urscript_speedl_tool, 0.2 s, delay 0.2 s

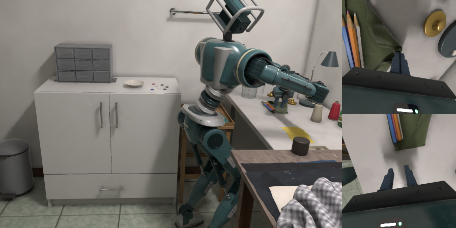R 664 582 1768, -2 94 34, 100 0 7, 30. L 775 609 1950, 20 98 1, 98 -20 7, 2. Base. Camera 1416, 1 35 94, 100 -4 0

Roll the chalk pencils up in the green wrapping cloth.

speedl(in_tool([0.000, 0.000, 0.000, 0.00, 0.00, 0.00]), a=5) # right
rq_move(186) # right
speedl(in_tool([-0.002, 0.019, 0.044, -0.06, 0.01, 0.00]), a=5) # left
rq_move(255) # left
set_base([0.000, 0.000, 0.00])
